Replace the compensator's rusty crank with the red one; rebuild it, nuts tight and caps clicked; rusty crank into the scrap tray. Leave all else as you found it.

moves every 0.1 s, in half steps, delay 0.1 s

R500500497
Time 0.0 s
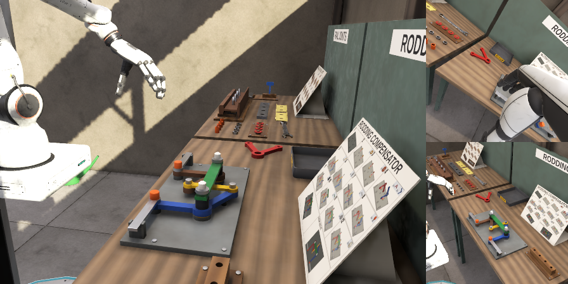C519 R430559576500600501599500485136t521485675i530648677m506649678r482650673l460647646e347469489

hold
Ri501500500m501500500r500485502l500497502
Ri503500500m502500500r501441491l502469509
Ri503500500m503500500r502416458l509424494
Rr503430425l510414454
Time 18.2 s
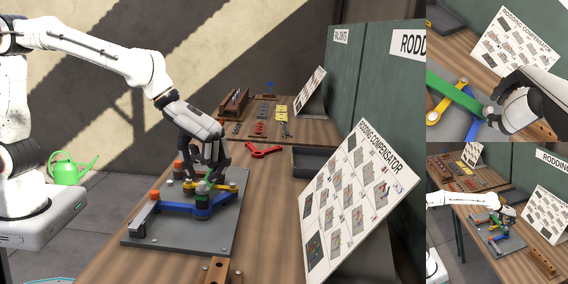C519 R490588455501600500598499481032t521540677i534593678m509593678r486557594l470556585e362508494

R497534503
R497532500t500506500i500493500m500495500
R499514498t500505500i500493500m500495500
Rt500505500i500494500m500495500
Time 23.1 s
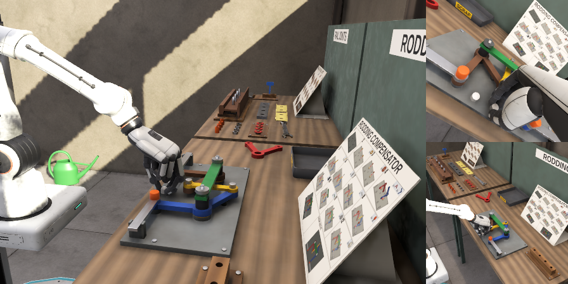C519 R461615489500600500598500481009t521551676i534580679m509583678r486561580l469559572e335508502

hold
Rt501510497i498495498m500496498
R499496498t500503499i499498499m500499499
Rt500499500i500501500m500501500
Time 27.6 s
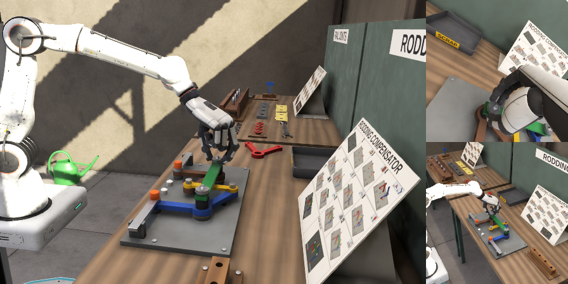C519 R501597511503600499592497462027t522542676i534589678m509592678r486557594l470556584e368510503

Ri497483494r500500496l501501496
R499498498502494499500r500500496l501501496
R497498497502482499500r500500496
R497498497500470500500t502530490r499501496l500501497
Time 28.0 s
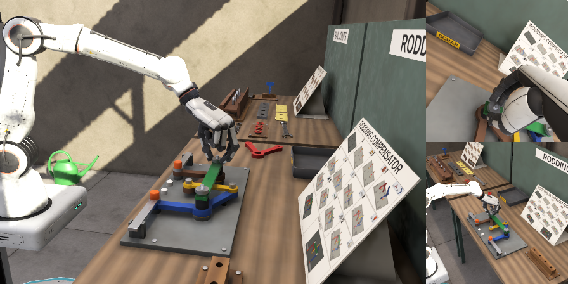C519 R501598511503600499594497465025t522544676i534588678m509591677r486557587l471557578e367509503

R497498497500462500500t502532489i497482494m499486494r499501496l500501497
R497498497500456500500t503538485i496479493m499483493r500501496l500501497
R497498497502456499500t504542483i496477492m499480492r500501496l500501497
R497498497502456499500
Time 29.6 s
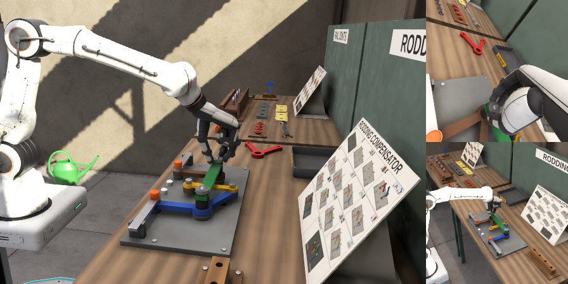C519 R501597511503600501587497548024t522544676i534588678m508590677r486561580l469560572e373511498

Rt500499500
R503496500500500500500t500499500i499502500m500502500
R510496502t500499500i499502500m500502500
R514496507500500503500t499496500i500506500m500505500r500499501l500499501
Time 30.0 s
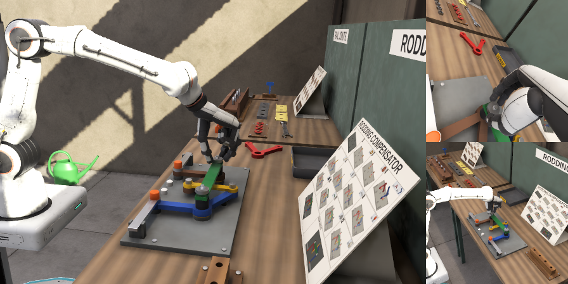C519 R502597511503600501587497548031t522539677i534590678m508592677r486561580l469560572e373511498

R515496508498500504500t499492499i500511500m500510500r500498506l501498505
R515496508t498490499i500513500m500513501r500498505l500498504
R517496504t498493499m500508501r500498509l501498507
R528498489500502500500l500499505
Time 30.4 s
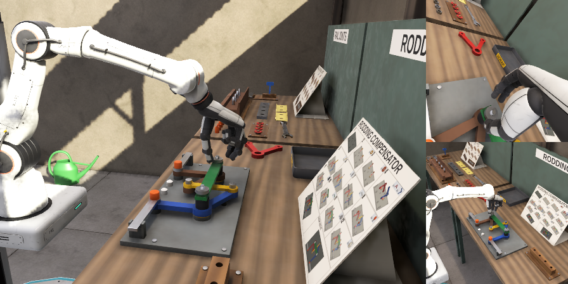C519 R506597512501600500588499548060t522523677i534604678m508605678r486558586l469557577e378513498

R540500479500504500500m501500500r500499507l500500504
R546502492500506500500t499505499r500500503l500500502
R544504515500506500500t499507500r500500503l501500502
R527504538499506498500t501507500l501500502
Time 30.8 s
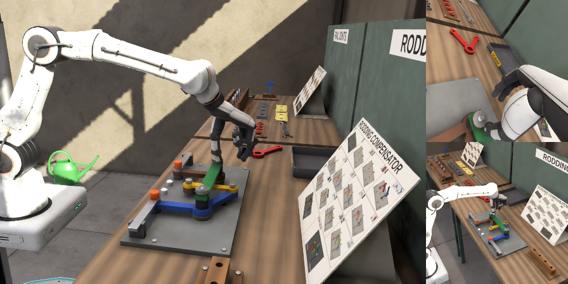C519 R514597510500600500589500546062t519522676i534605678m509605678r486557592l469557582e384515497

R505502549500506497500t503507500l501500502
R477500544502506499500t505504500l500499501
R458500531502508499500t507500501l500499501
R449496504t506495501
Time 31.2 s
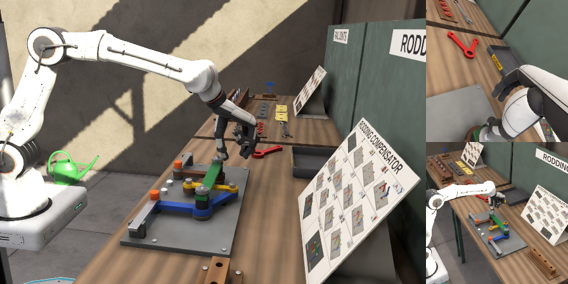C519 R514597519500600500591500542049t519535675i534605678m509605678r486557594l469556584e386516500

R449498480500506500500t504492502l501500501
R468496456500506500500t499488502
R490496445500506500500t495488502
R517500446498506501500t490491501
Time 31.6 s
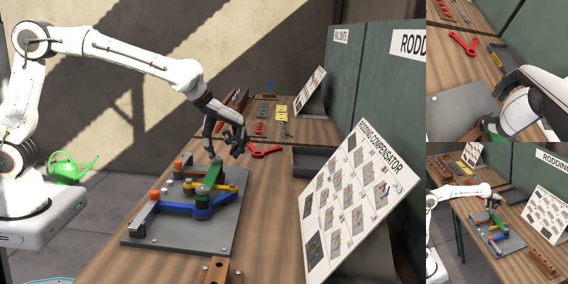C519 R506596515501600501593499537056t532529677i534605678m509605678r486557594l470556585e376512500

R539500459498504501500t488498500
R548502488500504500500t490506499
R544504515500506500500t495509499
R527502538500506500500t499508499
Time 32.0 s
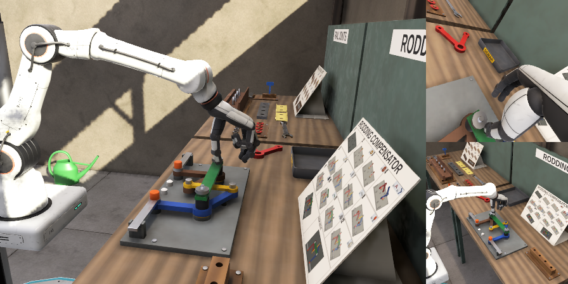C519 R516597510500600500594500533062t516522677i534605678m509605678r486557594l470556585e385515498

R505500546499506498500t503507499
R478498542499506498500t504504499
R458498531502506499500t507500500
R448498507502508499500t507495501
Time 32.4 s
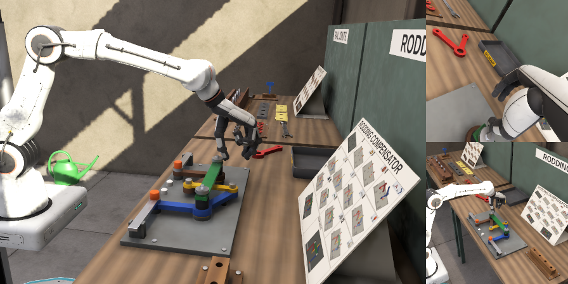C519 R515597518500600500596500530048t516536675i534605678m509605678r486557594l470556585e384515500

R449502480500508500500t505490502
R464500457501506502500t500484503
R488498442500504503500t494484503
R516500445498504501500t489487502
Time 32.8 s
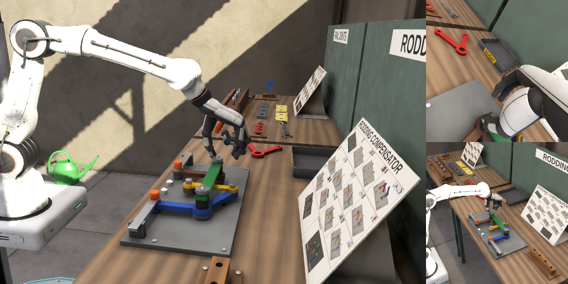C519 R507596514501600501597499524056t532528676i534605678m509605678r486557594l470556585e375511500

R537504460500506500500t487498500
R548502488500506500500t492504499
R544502515499504498500t496508499
R525500536499504498500t500507499
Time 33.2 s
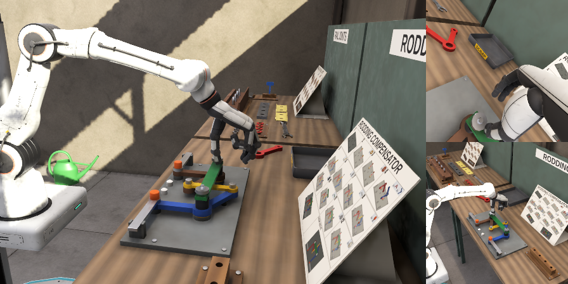C519 R516597508500600500598500520063t515521677i534605678m509605678r486557594l470556585e383515499

R505498549500506500500t503507500
R479498544500508500500t506504500
R458500533500508500500t509499501
R446500507502506499500t508494501
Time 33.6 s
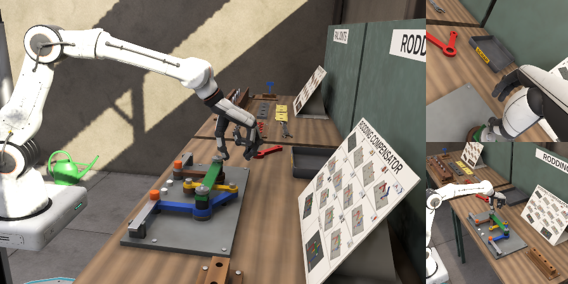C519 R514596517500600500599500516046t519538675i534605678m509605678r486557594l470556585e381513501

R446502480500506500500t505488502
R464500455500508500500t499485502
R489500444500506500500t494486502
R517500446498504501500t490493501
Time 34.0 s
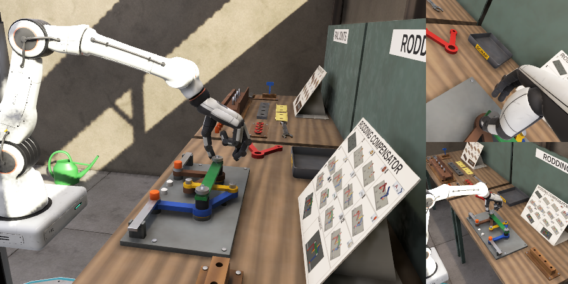C519 R507597512501600501599499511060t530524677i534605678m509605678r486557594l470556585e374511501

R533500459498504501500t490501500
R527500480t493507499
Rt497509499
Rt501507499
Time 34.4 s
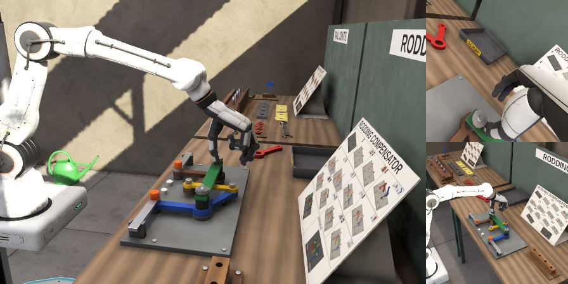C519 R512597505500600500600500509061t518523677i534605678m509605678r486557594l470556585e379513499

Rt503504500
hold
Rt502502500
Rt502502500
hold
R497498503t503502500
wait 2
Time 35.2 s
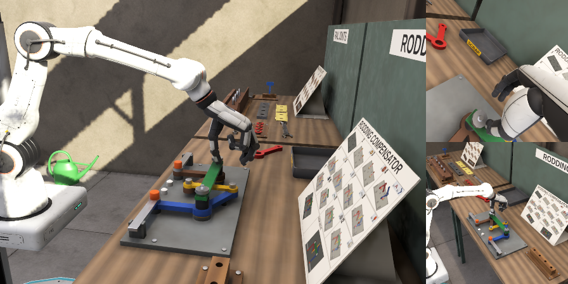C519 R512597505501600500600499509057t520527677i534605678m509605678r486557594l470556585e378513499

Rt504502500
R510498505500502500500
R529498515500504500500
R532498531t505503500
R516498547503506500500t506503500
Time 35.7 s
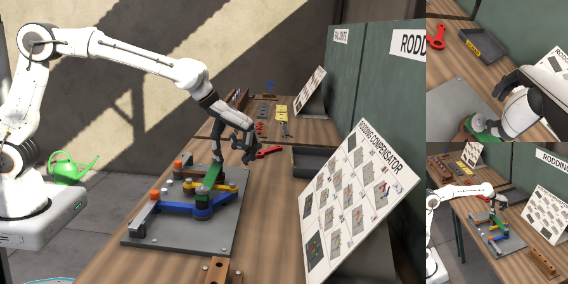C519 R515597506501600499600499508057t519527677i534605678m509605678r486557594l470556585e381514500

R492498549502506499500
R467500538500506500500
R452500517500506500500t502495501
R448498492t499494501
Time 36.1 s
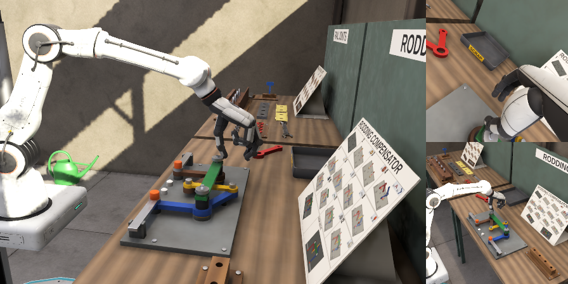C519 R515597516500600500600500505051t526533676i534605678m509605678r486557594l470556585e381514502

R460498468500504500500t497494501
R479498450t495495500
R504498446500502500500t492496500
R529498451500504500500t490502499
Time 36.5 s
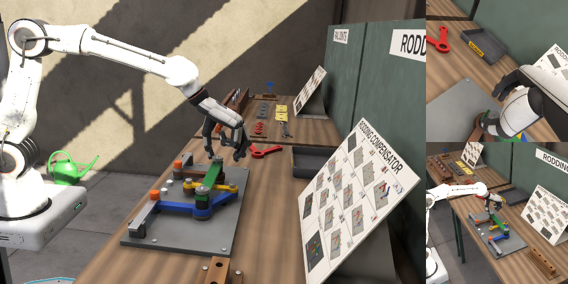C519 R507596510501600500600499501063t528521677i534605678m509605678r486557594l470556585e373511500

R545498475t492508499
R549498503500502500500t496511499
R539498527500504500500t501511499
R519498544499506498500t504509499
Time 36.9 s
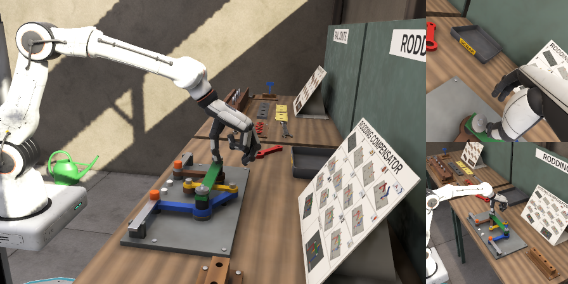C519 R515596506500600500600500499061t515523677i534605678m509605678r486557594l470556585e380513500

R493498548t506505500
R467498541500504500500t507499501
R453498519500504500500t505495501
R448500492500504500500t503491502
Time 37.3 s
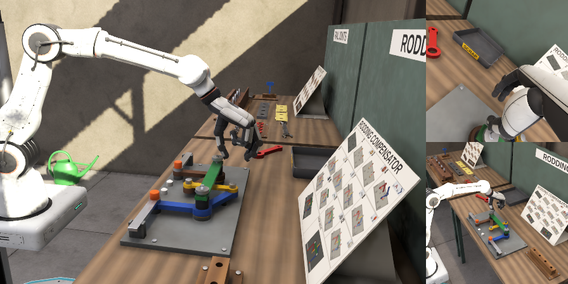C519 R515596515500600500600500496046t521538675i534605678m509605678r486557594l470556585e380513502

R459500467500504500500t499488502
R477500448500504500500t494488501
R503500442501504502500t490492500
R529500451t489500499
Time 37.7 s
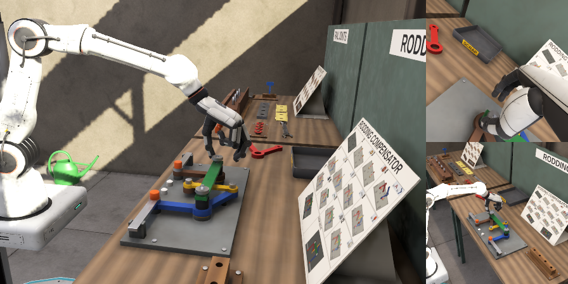C519 R507596511501600500600499493061t530523677i534605678m509605678r486557594l470556585e372511501

R545498475498502501500t492506499
R549498503499504498500t496509500
R539498527499504498500t501510500
R518498543500504500500t504507500
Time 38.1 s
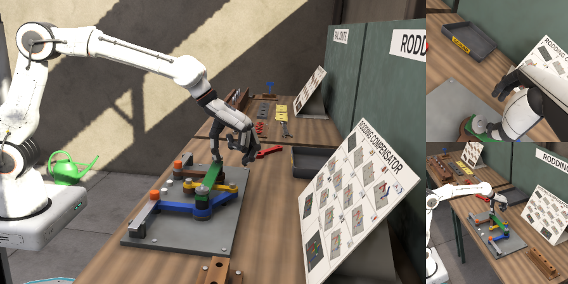C519 R515596505500600500600500490061t515523676i534605678m509605678r486557594l470556585e380513500

R492498546500504500500t507503500
R467498538499506498500t506498501
R452500517t504495501
R448500492502504499500t500490502
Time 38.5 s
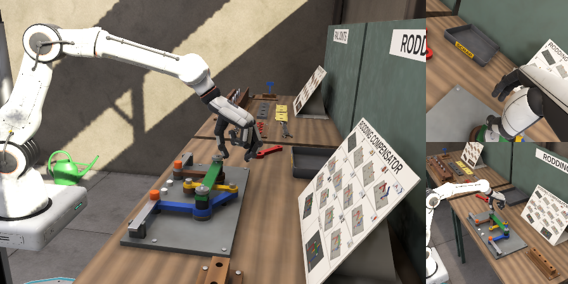C519 R515596514500600500599500487047t522537675i534605678m509605678r486557594l470556585e380513503

R460500466501504502500t497491501
R479500447501504502500t493493500
R504498446t492499499
R529498454500502500500t494505499
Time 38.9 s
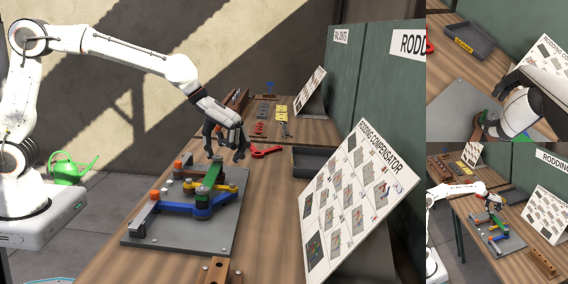C519 R507596509501600501599499484063t525521677i534605678m509605678r486557594l470556585e372511502

R544500478498504501500t498507499
R548498504t501508500
R540496513499504498500t503506500
R525496505t504503500
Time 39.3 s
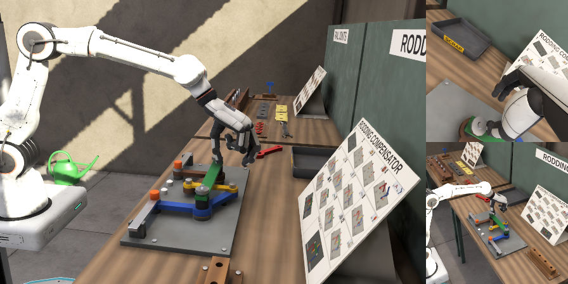C519 R516596504500600500598500482056t517528676i534605678m509605678r486557594l470556585e382514501

R501496486t504500500
R470496465t502499500
R444496471
R433496499
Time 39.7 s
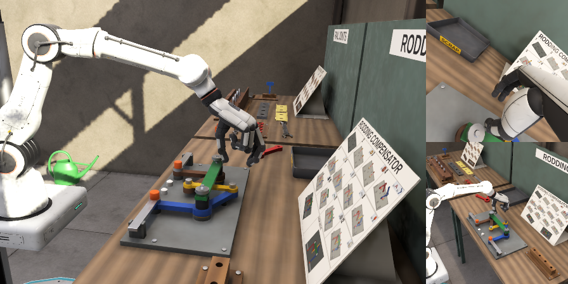C519 R514596501501600500598499481055t521529676i534605678m509605678r486557594l470556585e377512500

R438498532
R451500560
R470500557
R486498530
